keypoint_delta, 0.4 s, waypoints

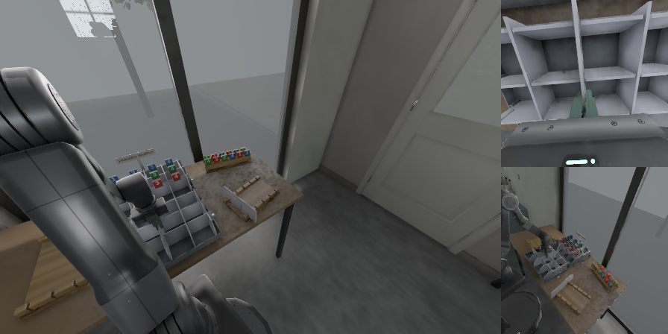R -372 611 384, 1 100 -1, 83 0 56, 4. Base. Head -49 38. Camera 702, 0 62 78, 100 0 0

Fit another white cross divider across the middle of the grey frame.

R501524497502499506494499501 B500500500
